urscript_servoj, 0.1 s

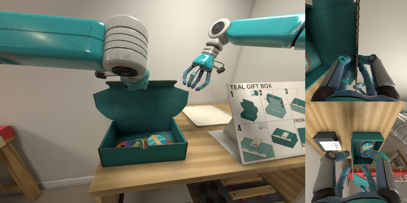R joints 72 43 -49 60 96 -89 -107, 588 -220 252, 0 41 -91, -71 64 29, 45, tips 0 -29 123, 29 0 123, 0 29 123, -29 0 123. L joints 78 24 -78 104 13 -91 -39, 549 10 274, 91 -2 -40, 29 72 63, 2, tips 0 9 122, 7 0 122, 0 -7 123, -8 0 122. Torso joints 558. Base. Camera 168 -9 342, 93 -9 -35, -10 -100 0
servoj([1.2542, 0.7528, -0.8591, 1.0435, 1.6721, -1.5547, -1.8684]) # right
rq_move(165) # right
set_thumb([0.000, -0.029, 0.123]) # right
set_index([0.029, 0.000, 0.123]) # right
set_middle([0.000, 0.029, 0.123]) # right
set_ring([-0.029, 0.000, 0.123]) # right
servoj([1.3652, 0.4159, -1.3591, 1.8082, 0.2307, -1.5941, -0.6747]) # left
rq_move(251) # left
set_thumb([0.000, 0.009, 0.122]) # left
set_index([0.007, 0.000, 0.122]) # left
set_middle([0.000, -0.007, 0.123]) # left
set_ring([-0.008, 0.000, 0.122]) # left
set_torso([0.558])
set_base([0.000, 0.000, 0.0000])

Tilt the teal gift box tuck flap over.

servoj([1.2564, 0.7496, -0.8598, 1.0344, 1.6720, -1.5557, -1.8733]) # right
set_middle([0.000, 0.030, 0.123]) # right
servoj([1.3051, 0.3640, -1.5409, 1.7631, -0.1304, -1.6334, -0.5301]) # left
rq_move(255) # left
set_thumb([0.000, -0.006, 0.113]) # left
set_index([-0.017, -0.001, 0.105]) # left
set_middle([0.000, 0.019, 0.104]) # left
set_ring([0.017, -0.001, 0.105]) # left
